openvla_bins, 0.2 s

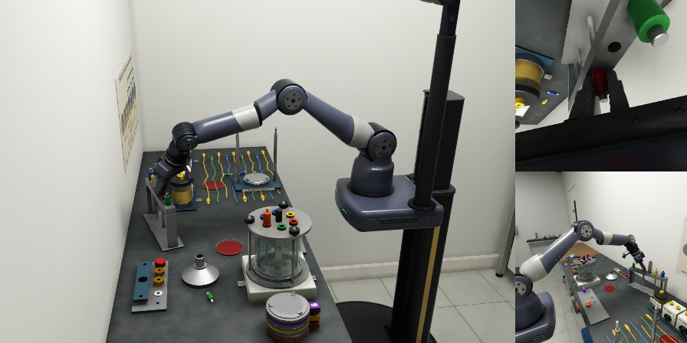R -313 55 1627, -43 71 55, -47 34 -81, 19. Base. Camera 1713, 0 -92 -39

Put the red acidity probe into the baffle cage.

128 128 128 128 128 128 32 128 128 128
